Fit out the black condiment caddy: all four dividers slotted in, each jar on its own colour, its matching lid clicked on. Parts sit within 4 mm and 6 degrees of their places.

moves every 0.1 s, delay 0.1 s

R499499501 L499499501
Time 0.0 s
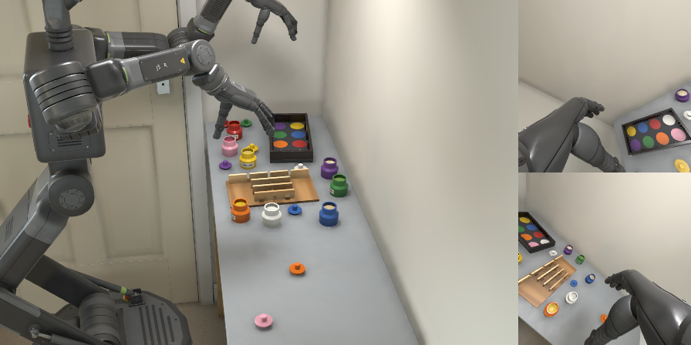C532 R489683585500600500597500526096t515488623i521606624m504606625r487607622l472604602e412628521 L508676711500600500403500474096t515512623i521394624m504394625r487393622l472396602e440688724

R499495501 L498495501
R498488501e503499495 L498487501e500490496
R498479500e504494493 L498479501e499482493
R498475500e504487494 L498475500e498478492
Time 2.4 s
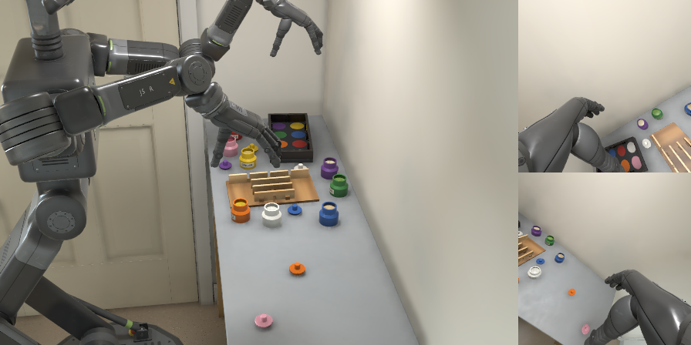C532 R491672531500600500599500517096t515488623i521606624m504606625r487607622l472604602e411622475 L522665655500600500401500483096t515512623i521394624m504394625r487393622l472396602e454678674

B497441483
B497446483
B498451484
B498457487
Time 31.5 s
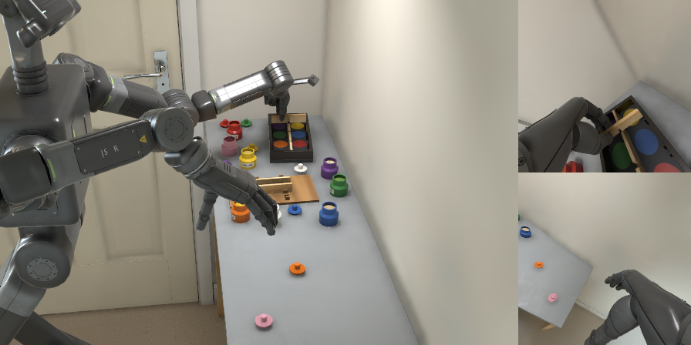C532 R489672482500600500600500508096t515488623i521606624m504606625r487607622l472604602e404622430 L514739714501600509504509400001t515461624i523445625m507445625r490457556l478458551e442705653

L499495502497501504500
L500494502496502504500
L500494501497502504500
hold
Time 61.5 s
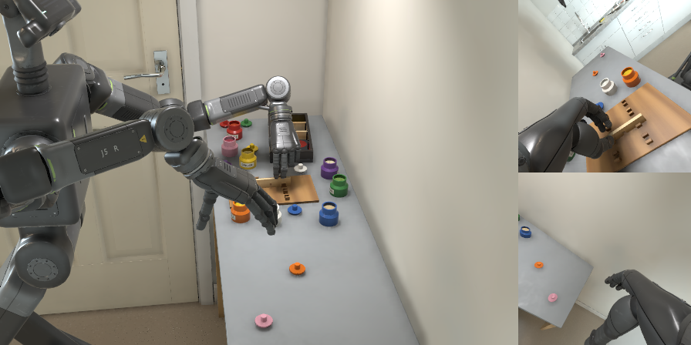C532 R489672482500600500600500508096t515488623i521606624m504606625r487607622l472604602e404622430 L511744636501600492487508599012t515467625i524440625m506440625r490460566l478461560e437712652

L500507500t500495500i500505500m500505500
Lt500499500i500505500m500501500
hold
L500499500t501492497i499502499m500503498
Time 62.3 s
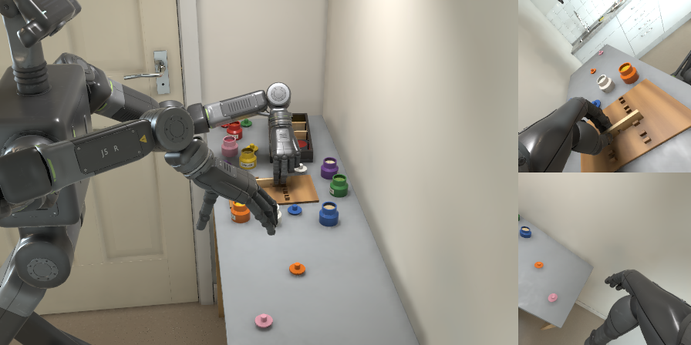C532 R489672482500600500600500508096t515488623i521606624m504606625r487607622l472604602e404622430 L511747636501600492487508599002t515461624i523444625m506445625r490460564l479461558e437713651

L499498500l501500498
L499496500r500500497l500500498
L499494500
L500490500m500507497r500499497l500500498
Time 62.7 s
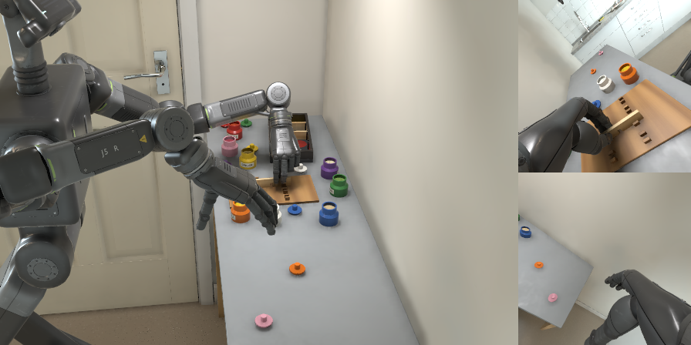C532 R489672482500600500600500508096t515488623i521606624m504606625r487607622l472604602e404622430 L511747636501600492487508599001t515461624i523445626m506445626r490460561l479460555e437713651

L500486500
L499481500r500499498l500499498
L499477501
L499472503501497500500e501492508
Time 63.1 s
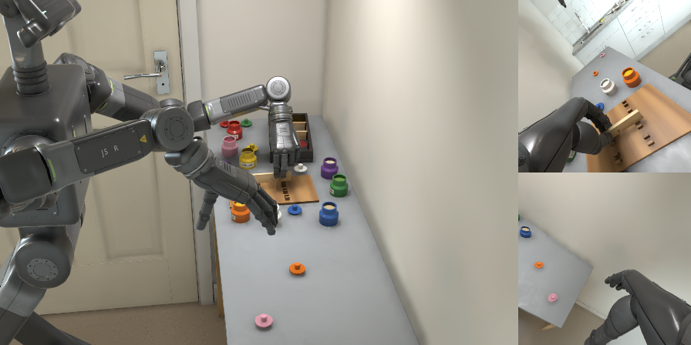C532 R489672482500600500600500508096t515488623i521606624m504606625r487607622l472604602e404622430 L511742636501600492487508599001t515461624i523445626m506445626r490459558l478460553e438711652

L499470505501493500500r500499499l500499499e498492511
L500476507500487500500e493498511
L500487510499482500500e488505509
L500495512499480500500t501487496r499499499l500500499e485509507
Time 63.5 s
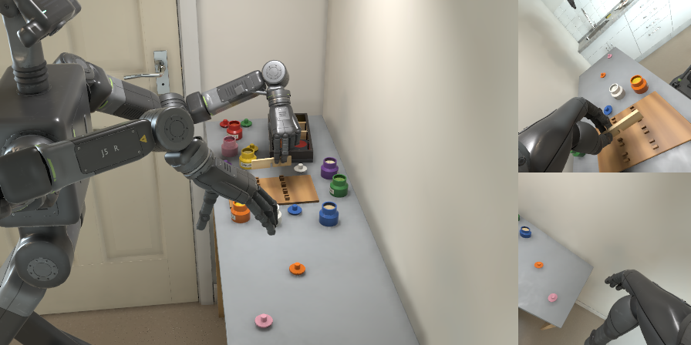C532 R489672482500600500600500508096t515488623i521606624m504606625r487607622l472604602e404622430 L511731638502600493477507597001t515461624i523445626m506445626r490458557l478458552e437709656

L500498512500480500500
L500499511500480500500
L500500511500480499500
L501500512501480499500
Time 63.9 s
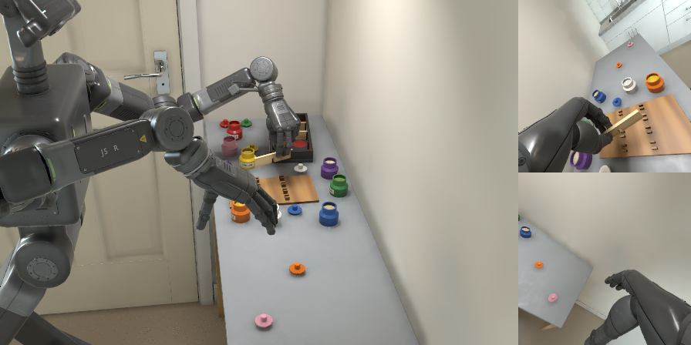C532 R489672482500600500600500508096t515488623i521606624m504606625r487607622l472604602e404622430 L511730642504600494451508587001t515461625i523445626m506445626r489458556l478458551e431713658

L501500512501480500500
L500499511500480500500
L500499511500480499500
L501500511500480500500
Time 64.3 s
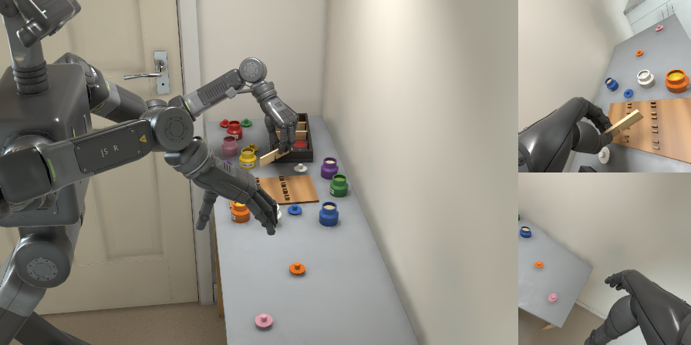C532 R489672482500600500600500508096t515488623i521606624m504606625r487607622l472604602e404622430 L512730647506600495428507569001t515461625i523445626m506445626r489457556l478458551e425716659

L501500512500480500500
L501499511500480500500
L501499511501480500500
L501499511501480500500
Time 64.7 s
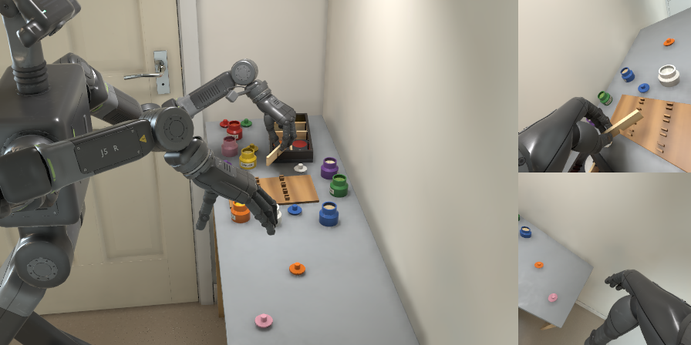C532 R489672482500600500600500508096t515488623i521606624m504606625r487607622l472604602e404622430 L512730652507600497411508546001t515461625i523445626m506445626r489457556l478458551e421719659

L500500511501480500500e496508494
L500499511500480500500e497508492
L501500511500480500500
L501499511501480500500
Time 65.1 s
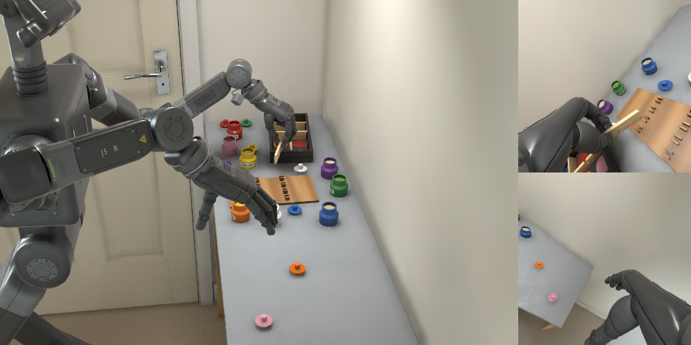C532 R489672482500600500600500508096t515488623i521606624m504606625r487607622l472604602e404622430 L512730656507600500402507518001t515461625i523445626m506445626r489457556l478458551e419722657

L501500510501480500500
L501499511500480500500
L501499512500480500500
L501499511501480500500
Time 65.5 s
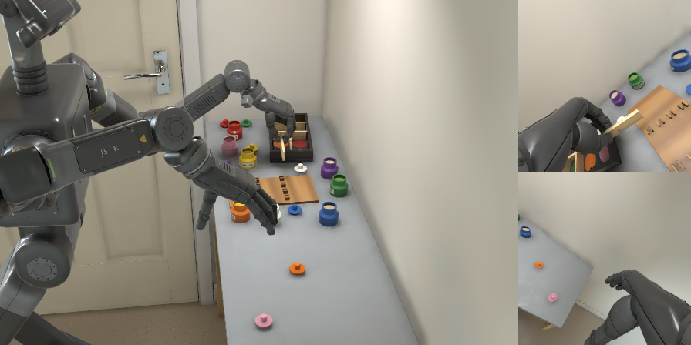C532 R489672482500600500600500508096t515488623i521606624m504606625r487607622l472604602e404622430 L513730661507600503401507489001t515461625i523445626m506445626r489457556l478458551e419724655

L501500511501480500500
L501499511500480500500
L502499511500480500500
L502500511501480500500
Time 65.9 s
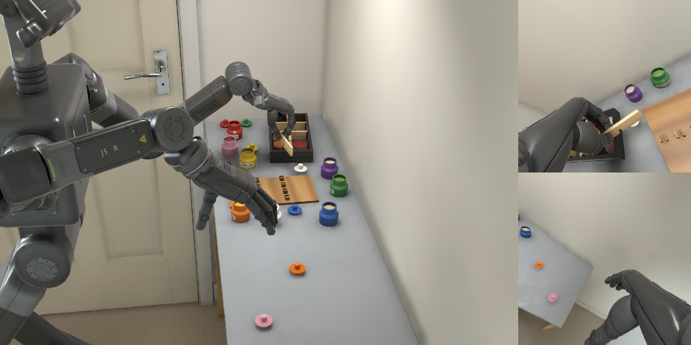C532 R489672482500600500600500508096t515488623i521606624m504606625r487607622l472604602e404622430 L513730666506600505408508462001t515461625i523445626m506445626r489457556l478458551e421724652

L501500512501480500500e512501486
L501499511500480500500e513500485
L501499511500480500500
L501500512501480501500
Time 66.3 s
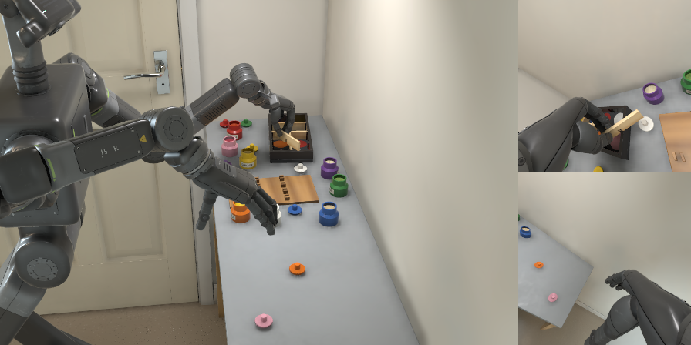C532 R489672482500600500600500508096t515488623i521606624m504606625r487607622l472604602e404622430 L514730670505600506423508437001t515461625i523445626m506445626r489457556l478458551e426725647

L501500512501480501500
L501500511500480500500
L501499511500480500500
L501499512500480500500
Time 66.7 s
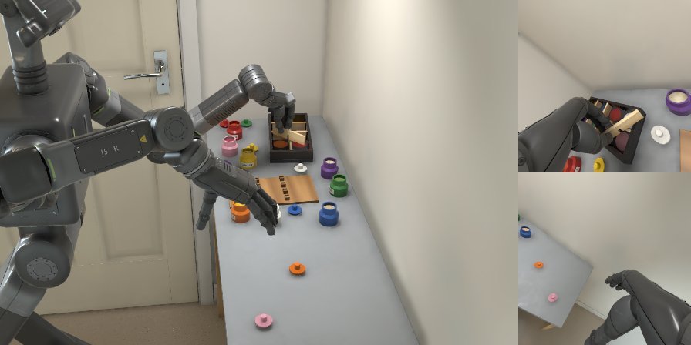C532 R489672482500600500600500508096t515488623i521606624m504606625r487607622l472604602e404622430 L514730675502600508444508418001t515461625i523445626m506445626r489457556l478458551e431723644

L501499512500480501500
L501499512500480500500
L501499511501480500500
L501501511501480500500
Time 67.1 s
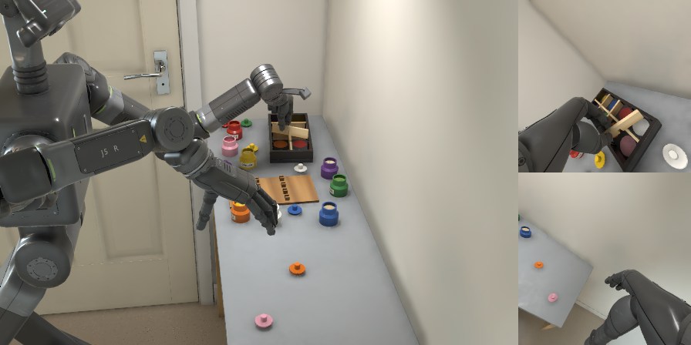C532 R489672482500600500600500508096t515488623i521606624m504606625r487607622l472604602e404622430 L514730680499600508470507405001t515461625i523445626m506445626r489457556l478458551e437719641

L501502511500481501500
L500507510500484500500
L500510507500488500500
L500512504500494500500
